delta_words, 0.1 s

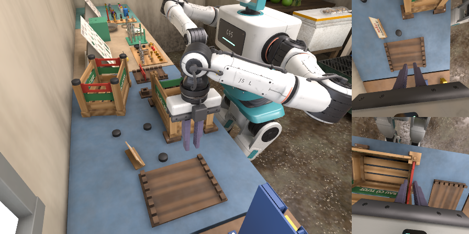R 62 501 703, 0 100 0, 33 0 -94, 20. L 42 452 424, 0 100 -1, 94 0 33, 20. Base. Camera 667, 0 64 77, 100 1 0

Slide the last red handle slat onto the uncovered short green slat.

R left 2 up 48 away 2 cw 1 L right 0 B500500500
